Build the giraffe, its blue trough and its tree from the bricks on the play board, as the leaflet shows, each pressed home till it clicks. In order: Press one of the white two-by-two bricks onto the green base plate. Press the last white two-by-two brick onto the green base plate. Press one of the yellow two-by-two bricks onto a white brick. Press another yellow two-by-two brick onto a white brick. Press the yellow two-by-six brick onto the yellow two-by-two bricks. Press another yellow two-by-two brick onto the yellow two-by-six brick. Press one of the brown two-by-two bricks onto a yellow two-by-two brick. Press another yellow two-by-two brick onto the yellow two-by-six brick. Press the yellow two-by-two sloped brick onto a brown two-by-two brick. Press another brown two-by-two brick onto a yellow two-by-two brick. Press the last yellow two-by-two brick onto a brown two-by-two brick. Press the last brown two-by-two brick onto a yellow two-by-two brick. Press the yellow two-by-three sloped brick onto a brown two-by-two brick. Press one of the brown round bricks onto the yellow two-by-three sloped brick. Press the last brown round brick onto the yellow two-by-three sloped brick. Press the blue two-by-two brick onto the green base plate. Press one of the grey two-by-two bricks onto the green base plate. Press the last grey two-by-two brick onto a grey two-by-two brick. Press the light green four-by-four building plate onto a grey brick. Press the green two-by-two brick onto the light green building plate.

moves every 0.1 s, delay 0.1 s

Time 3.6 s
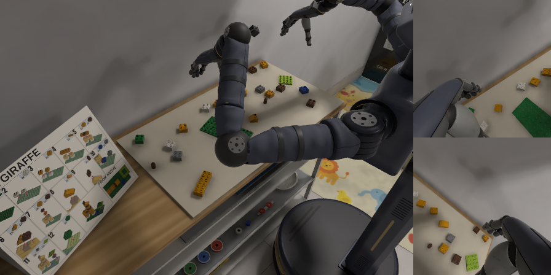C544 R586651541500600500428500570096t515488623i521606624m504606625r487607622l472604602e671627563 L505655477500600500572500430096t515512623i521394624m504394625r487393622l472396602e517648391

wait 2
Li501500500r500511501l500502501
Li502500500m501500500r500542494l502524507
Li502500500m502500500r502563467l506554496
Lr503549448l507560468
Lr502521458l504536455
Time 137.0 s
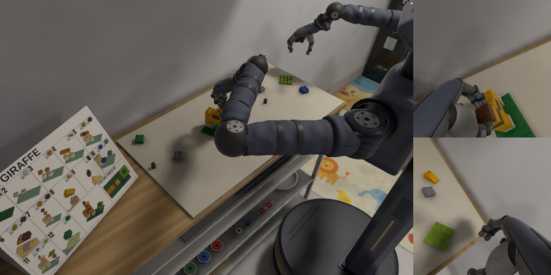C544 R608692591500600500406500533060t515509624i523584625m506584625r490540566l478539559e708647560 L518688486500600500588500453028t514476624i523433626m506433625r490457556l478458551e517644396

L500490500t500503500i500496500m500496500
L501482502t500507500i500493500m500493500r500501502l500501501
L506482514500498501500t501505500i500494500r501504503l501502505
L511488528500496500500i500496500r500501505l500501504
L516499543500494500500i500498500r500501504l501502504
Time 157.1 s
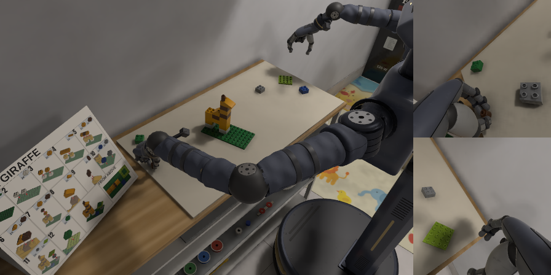C544 R608692591500600501406500533060t515509624i523584625m506584625r490540566l478539559e708646560 L453718439500600500560500420008t515465624i524442625m507442625r490460564l479461557e525653367

L502489501r500500497l500500498
L505478504500499500500i498506498m499506497r500500497l500500498
L518466514500498500500m499507497r500500497l500500498e503488492
L531459524500497500500t501489497r500500497l500499498e503486492
L540458530500496500500t501488496i499507497l500499498e503489494
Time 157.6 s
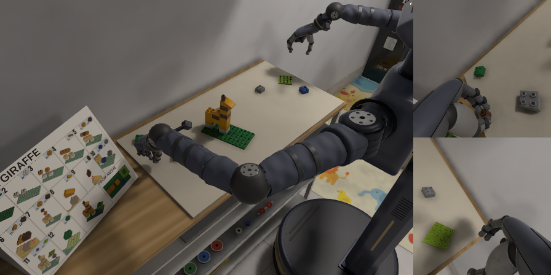C544 R608692591500600501406500533060t515509624i523584625m506584625r490540566l478539559e708646560 L459707443500600500561500421008t515465624i523443625m506442625r490460559l479460554e526649364

L544460533500495500500t501486495r500499498l500499498e500492500
L545462535500495500500t501485495m500507497e497491507
L545463536500495499500l500499499e494490512
L547465536500495499500r499499499e492489517
L548466537500495499500
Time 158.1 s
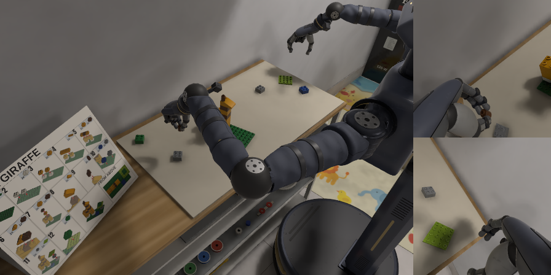C544 R608692591500600501406500533060t515509624i523584625m506584625r490540566l478539559e708646560 L480688459500600500567501426007t515465624i524443625m506442625r491459557l478459551e525645366

L549468537499495500500
L549470538499495500500r500498499
L549474538500495499500e490481541
L546479536500495499500
L537492528500496500500
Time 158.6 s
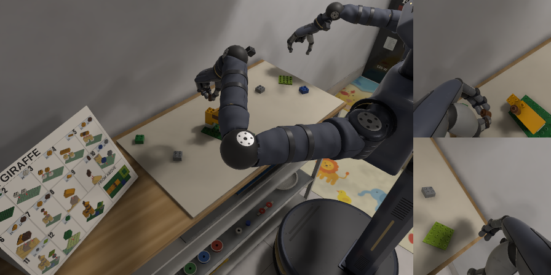C544 R608692591500600501406500533060t515509624i523584625m506584625r490540566l478539559e708647560 L506671479500600500574500433007t515465624i524443625m506442625r490457556l478458551e519637383

L525506520
L513516510500499499500
L504519502
L500513499
hold
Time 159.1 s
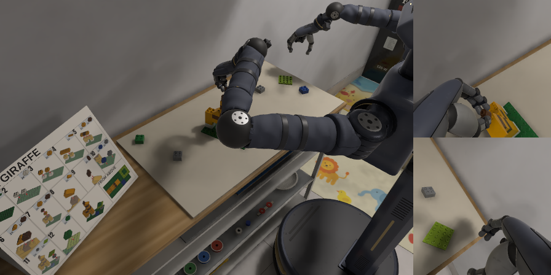C544 R608692591500600501406500533060t515509624i523584625m506584625r490540566l478539559e708647560 L518675488500600500577500436007t515465624i524443625m506442625r490457556l478458551e518636394

hold
hold
L499502499
L498504499
L498505499
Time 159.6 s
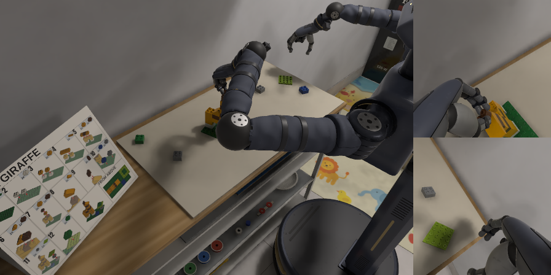C544 R608692591500600500406500533060t515509624i523584625m506584625r490540566l478539559e708647560 L518676488500600500577500436007t515465624i524443625m506442625r490457556l478458551e518637394

L499505500
L499503500
L499502499
L500502498
L501502498
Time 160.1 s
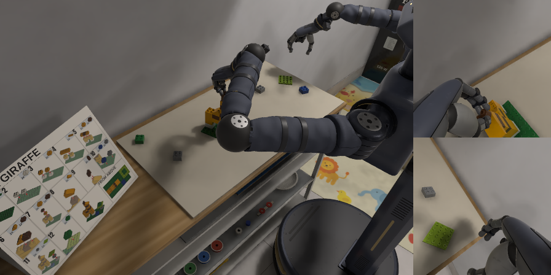C544 R608692591500600501406500533060t515509624i523584625m506584625r490540566l478539559e708647560 L517677488500600500577500436007t515465624i524443625m506442625r490457556l478458551e518637393

L501504499
L500506501
L500508501
L500507500
L500507500
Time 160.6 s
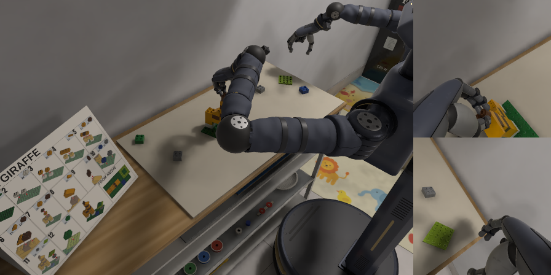C544 R608692591500600501406499533060t515509624i523584625m506584625r490540566l478539559e708647560 L518678488500600500577501436007t515465624i524443625m506443625r490457556l478458551e517638393

hold
hold
L500503500t500493498i499503499m500504498
L500500500t501500500i500500501m500501500
L500500500t500502500i500499500m500499500
L500498500t500500499
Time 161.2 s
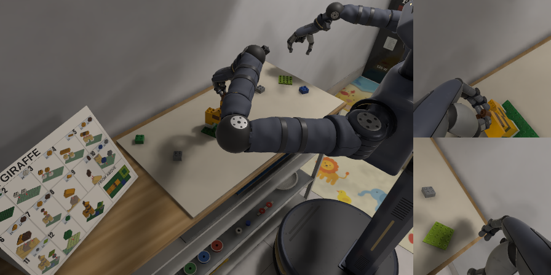C544 R608692591500600500406500533060t515509624i523584625m506584625r490540566l478539559e708647560 L517678488500600500577500436010t515467624i524442625m506442625r490457556l478458551e517638393

L500490500t500501500i500499499m500498500
L503481502t500502500i500497500m500497500e501488503
L514483510501502500500t500512500i500487500m500487500r500502504l500501501
L527490519502505499500t500515500i500484500m500484500l501502505
L540500528502507498500i500488500r500502507l500501504
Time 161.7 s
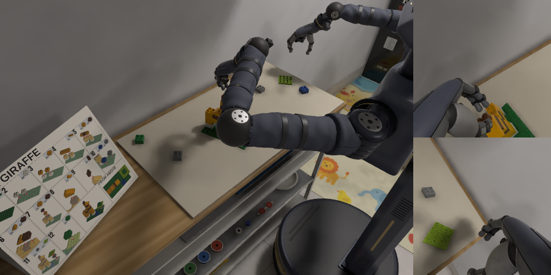C544 R608692591500600501406500533060t515509624i523584625m506584625r490540566l478539559e708646560 L521672491500600501576500435026t515474624i524433625m506433625r490458558l478459552e518635395

L548507534503508497500l500501503
L551512536503509496500i500498501r500500503l500500502e502500541
L551514535503509497500t500501501r500500502e504501542
L551516535503509497500r500500502l500500502e506504543
L551517535503509496500r500500502
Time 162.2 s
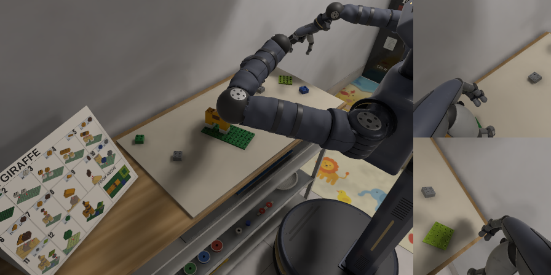C544 R608692591500600501406500533060t515509624i523584625m506584625r490540566l478539559e708646560 L551678511507600506563500422044t515483625i524424626m506424625r490459565l478460557e519635420

L549518535503508496500l500500502
L550519535503508496500l501500501
L550520535503508497500l501500501e517512543
L549521535503509497500e520512541
L549522534502509496500e522515539
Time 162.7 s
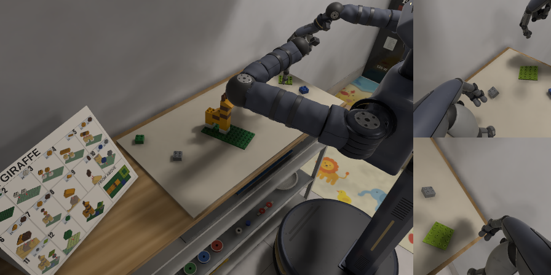C544 R608692591500600501406500533060t515509624i523584625m506584625r490540566l478539559e708647560 L578688530514599508550500413044t515483625i524424626m506424625r490459566l479460559e528641445

L548523534502508496500e526519540
L547524534503508496500e528518537
L546526532503508496500
L539527528502506497500
L531524523502505498500e523525519
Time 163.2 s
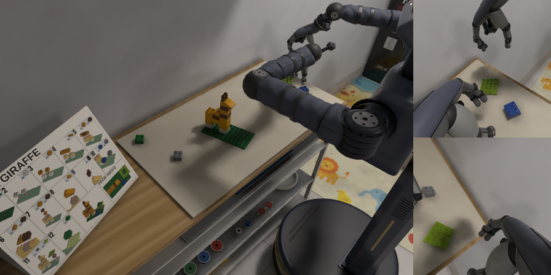C544 R608692591500600501406500533060t515509624i523584625m506584625r490540566l478539559e708647560 L603702548523597508537499407044t515483625i524424626m506424625r490459566l479460559e543652464

L519521514e516528510
L509517507501502499500e509522504
L502510502
hold
L500500500
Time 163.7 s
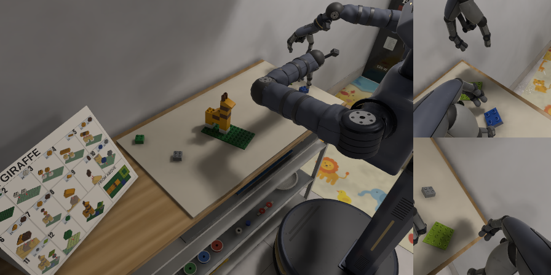C544 R608692591500600500406500533060t515509624i523584625m506584625r490540566l478539559e708646560 L609709552524597509533500406044t515483625i524424626m506424625r490459566l479460559e548660467

L500500500
L500502500
L501509500500499500500
L503516500
L504517501e506518500
L503515501t500499500i500501500m500499501e506523498
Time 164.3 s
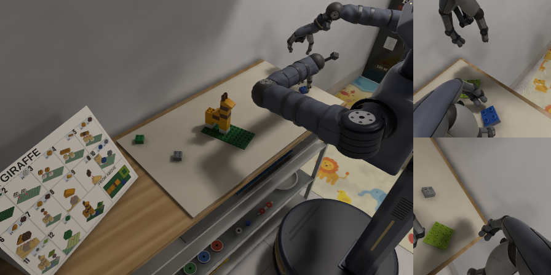C544 R608692591500600501406500533060t515509624i523584625m506584625r490540566l478539559e708646560 L610714552524597509534500406044t515483625i524424626m506424625r490459566l479460559e549662467

L502510501t500494499i500503499m500501500
L501506500t500496500i500504500m500503501
Lt500495500i500505500m500505500
Lt500496500i500504500m500505500
Lt500496500i500505500m500506500
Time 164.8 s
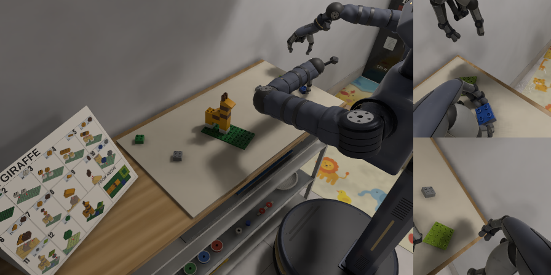C544 R608692591500600500406500533060t515509624i523584625m506584625r490540566l478539559e708646560 L611718553524597509534500406033t515477625i524430625m506428625r490459566l479460559e551669466

Lt500496500i500505500m500505500
Lt500499500i500502500m500505500
Lt500495499i499503499m500503499
L500500500t501483496i499507498m500507497r500500498l500500498
Lt502473491i498512496m500511495r500500497
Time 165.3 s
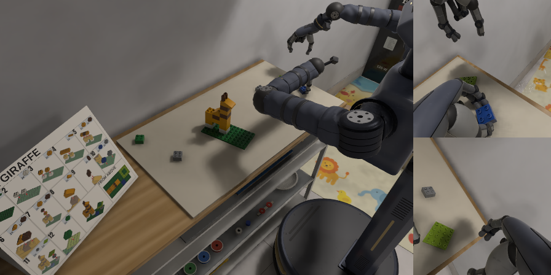C544 R608692591500600500406500533060t515509624i523584625m506584625r490540566l478539559e708646560 L611718553524597509534500406028t515475625i524433625m506433625r490459565l479460559e551669466

Lt503471490i498514496m500512495r500500497l501500497
Li498515496m499513495r500500497
Lr500500497l501499498
L500498499r500500497l500500498
L498491496t502472490r500500497l500500498
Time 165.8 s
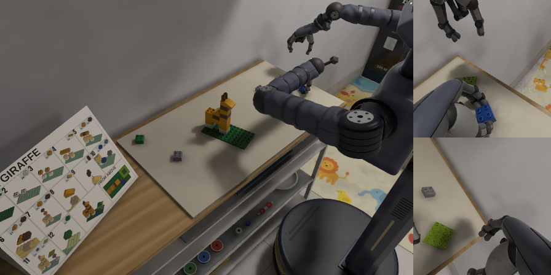C544 R608692591500600500406500533060t515509624i523584625m506584625r490540566l478539559e708646560 L611718553524597509534500406026t515474624i523433625m506433625r490459561l479460555e551669466

L494485490
L485485474r500499497l500499498
L475488457500499500500e465495469
L466491447500497500500e459496458
L463494443499496499500r499499499l500499499e461498452
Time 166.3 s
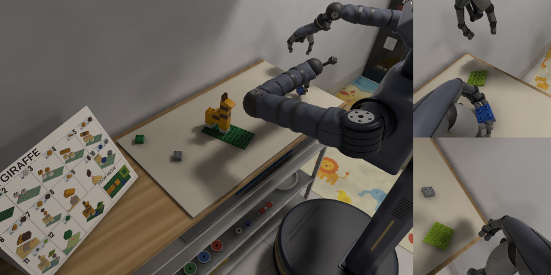C544 R608692591500600500406500533060t515509624i523584625m506584625r490540566l478539559e708646560 L601711536524597510536501407026t515473624i523433625m506433625r490459557l479459552e537666454

L461497443499494499500e464498447
L460498443499493500500e469498444
L459499444499491500500r500499499e473497440
L458501445499490500500e477497435
L456502446499489500500e483494432
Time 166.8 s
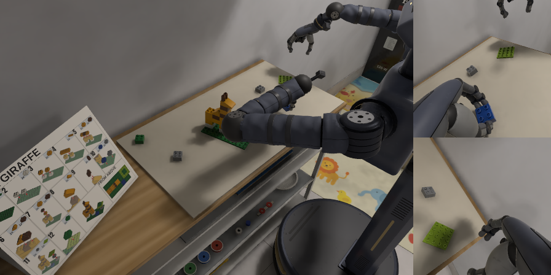C544 R608692591500600500406500533060t515509624i523584625m506584625r490540566l478539559e708646560 L581709509523596513548500412026t515473624i523433625m506433625r490458556l478458551e523665430

L455502447499488500500e488493427
L454503449500487500500e496491426
L452503451500486500500e503489425
L451504453499485500500e510487430
L449504456499484500500
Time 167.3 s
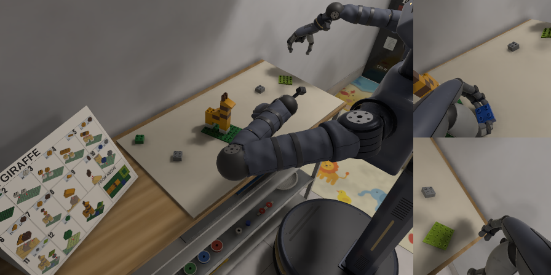C544 R608692591500600500406500533060t515509624i523584625m506584625r490540566l478539559e708646560 L553711479519596519570500428026t515473624i523433625m506433625r490457556l478458551e520660383

L446503462499483500500
L444502470499483500500
L450500487500487500500
L460498503500492501500
L476501513500496501500
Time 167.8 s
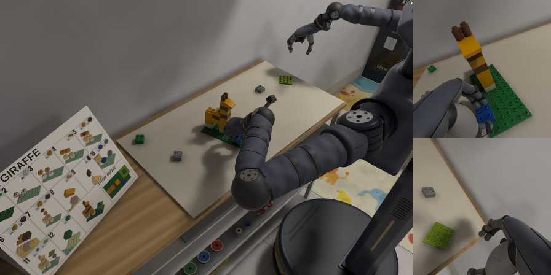C544 R608692591500600501406500533060t515509624i523584625m506584625r490540566l478539559e708646560 L526712468514597522585500448026t515473624i523433625m506433625r490457556l478458551e526655365

L490506514
L499505509
hold
L500500500
hold
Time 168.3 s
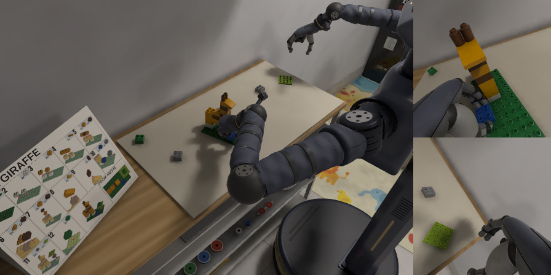C544 R608692591500600501406500533060t515509624i523584625m506584625r490540566l478539559e708646560 L524713472513597522586500449026t515473624i523433625m506433625r490457556l478458551e524657369

hold
L501502499500499500500
L501504499
L500505500500499499500
L499505500
L500504499
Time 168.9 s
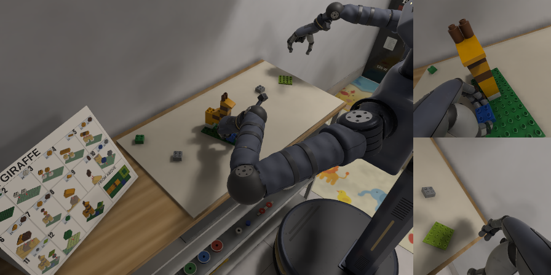C544 R608692591500600501406500533060t515509624i523584625m506584625r490540566l478539559e708646560 L524715472513596523587500450026t515473624i523433625m506433625r490457556l478458551e524657369

L502502498
L502501499
L501502501
L501504501
L500506500
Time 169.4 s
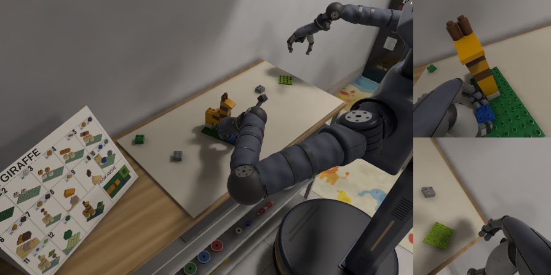C544 R608692591500600501406500533060t515509624i523584625m506584625r490540566l478539559e708646560 L524716472513596523587500450026t515473624i523433625m506433625r490457556l478458551e524658369

L500508500
L500510500e499500502
hold
hold
hold
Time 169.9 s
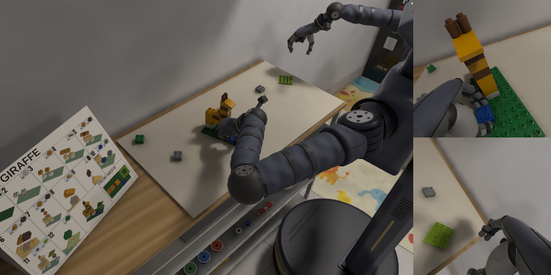C544 R608692591500600501406499533060t515509624i523584625m506584625r490540566l478539559e708646560 L524716472513596523587501450026t515474624i523433625m506433624r490457556l478458551e524657369

L500510500
L500511500
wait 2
L500506500t502478493i499511497m500510497
L500501500t501492498i500504499m500503499
L500500500t500501500i500499500m500499500
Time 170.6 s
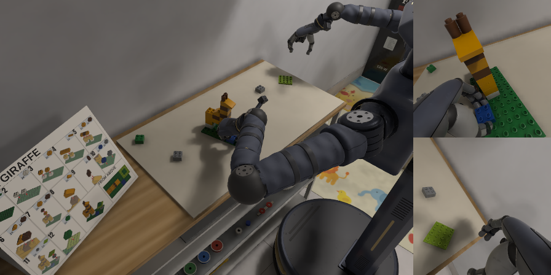C544 R608692591500600501406500533060t515509624i523584625m506584625r490540566l478539559e708646560 L524716472513596523587500450026t515474624i523434625m506433624r490457556l478458551e524657369

Lt500502500i500498500m500498500
L501499500t500503500i500497500m500497500
Lt501494499i500503499m500500501r500502510l501503508
L500499500t502483497i499509498m500506499r500502508l501502506
Lt503474493i499514497m500511497r500500503l500501502
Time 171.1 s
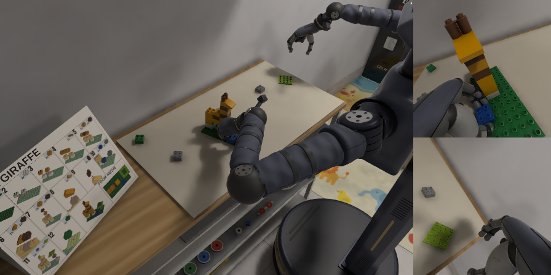C544 R608692591500600501406500533060t515509624i523584625m506584625r490540566l478539559e708646560 L524716472513597523587500450029t515475624i524432625m506431625r490459561l479461556e524657369

Lt503472491i498515496m500513495r500500497l500500498
Lm500513495r500500497l501499498
Lt502472490i498515495r500500497l501499498
L500500500m499513495l500499498
L500502500r500499497l500500498
L500505500
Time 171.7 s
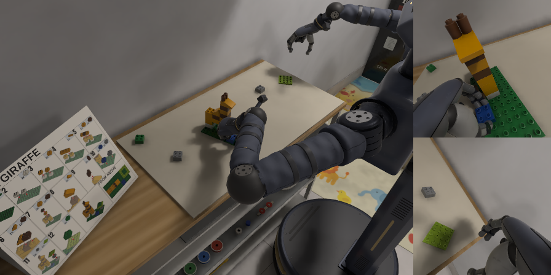C544 R608692591500600501406500533060t515509624i523584625m506584625r490540566l478539559e708646560 L524716472513596523587500450026t515473624i523433625m506432625r490459559l479459553e524657369

L500507500r500499498l500499498
L500509500
L500509500499500500500
L500509500r499499499
hold
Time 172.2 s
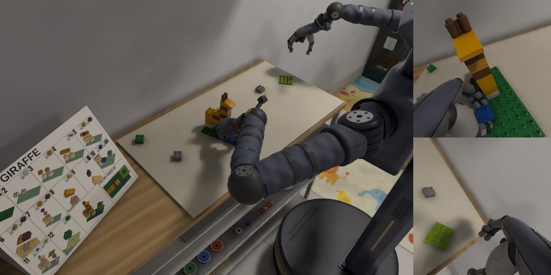C544 R608692591500600501406499533060t515509624i523584625m506584625r490540566l478539559e708646560 L524716472512596523587501450026t515474624i523433625m506433624r490458557l478459551e524658369

hold
L500504500t501485496i499507498m500506498
L500500500t500500501i500501500m500501500
L500500500t500502500i500499500m500499500r501500500
L501499500t500502500i500497500m500498500
L501495499499499500500t500502499i500496500m500496500
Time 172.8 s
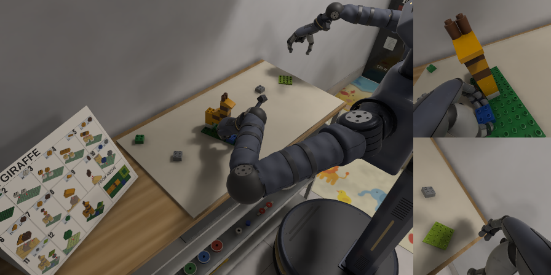C544 R608692591500600500406500533060t515509624i523584625m506584625r490540566l478539559e708646560 L524716472513597522587500450030t515476625i524432625m506432625r490457556l478458551e524657370

L501491500499497501500t500504500i500495500m500495500r500501502l500501501
L501489501497493502500i500497500m500496500r500503503l501503503
L501489501495489503500t500498500i500503500m500502500r499502509l501502508
L501492500493486503500t501491499i500504500
L502496500492485502500t500496500i500502500m500502501e490499530
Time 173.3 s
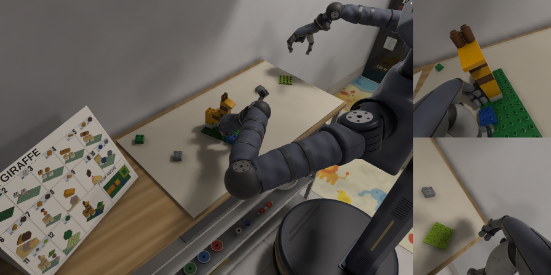C544 R608692591500600501406500533060t515509624i523584625m506584625r490540566l478539559e708646560 L524711472507598518592500462034t515478624i524429625m506428625r490460563l479461557e521658377

L502498501493487502500t500491500i500508500m500508500r500500502e492501529
L501499501495490502500t500491500i500511500m500511500
Lt500491500i500511500m500511500
Lt501493498i499503499m500503499r500500499
Lt500500501i500502500m500502500r500499500
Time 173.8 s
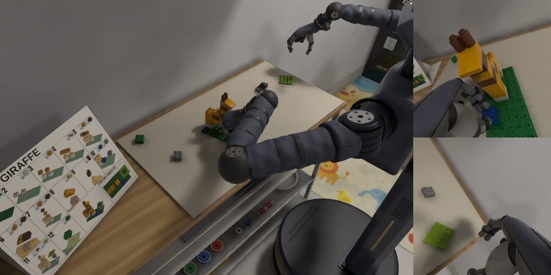C544 R608692591500600501406500533060t515509624i523584625m506584625r490540566l478539559e708646560 L525711472502599510598500479009t515465624i524441625m506441625r490460566l479461559e519658385

Lt500497499i500503499m500503499
L500500500t501488496i499508498m500508498r500500498l500500498
Lt500497499i500501500m500501500r500501500l500500501
L500501500t499504502i501498501l500500501
L500506500t500500501i500499500m500500501r500500501l501500500
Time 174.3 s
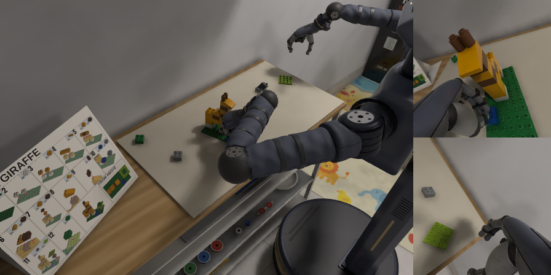C544 R608692591500600500406500533060t515509624i523584625m506584625r490540566l478539559e708646560 L525711471502599510598500478000t516457622i523446624m506446624r490460565l479461559e519658385

L500511500t500504501i500498501m500499501l501500500
L500510500i500499501
L500512499t500504501
L500513499t500505501m500497501
L500514499t500505502i501498500
